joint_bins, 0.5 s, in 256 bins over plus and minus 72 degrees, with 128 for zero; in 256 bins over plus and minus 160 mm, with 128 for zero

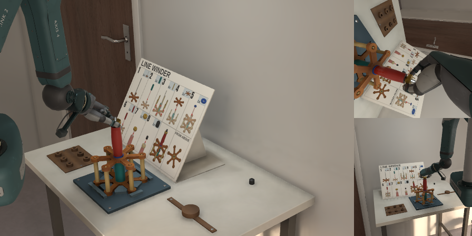R joints -46 33 143 -55 -64, 403 318 972, 78 2 -63, -3 100 0, 16, tips 15 25 125, 15 68 126, 6 43 74. Torso joints 716. Camera 184 -971 1538, 28 87 -40, 95 -31 -3

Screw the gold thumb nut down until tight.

132 116 114 180 173 0 129 135 126 129 122 126 128 128 126 128
